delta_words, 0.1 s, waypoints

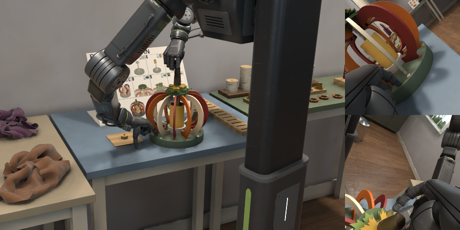R 22 421 1567, 0 100 -1, -33 0 -94, 12, tips 2 22 105, 24 55 105, 6 37 60, -8 35 53, -18 33 48. L -86 648 1480, 22 96 18, -74 28 -61, 52, tips 13 3 104, 13 -87 104, 5 -36 62, -8 -33 56, -18 -33 50. Base. Camera 1472, 0 35 94, 100 -1 0

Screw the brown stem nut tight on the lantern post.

R left 1 away 1 tipaway 1 close 12t505513499i496487498m500500500r500500500l501500499 L down 7 near 1 tipnear 1 tipleft 1 close 14t500499500i501514503m500499500r500499499l500500500 B499500500
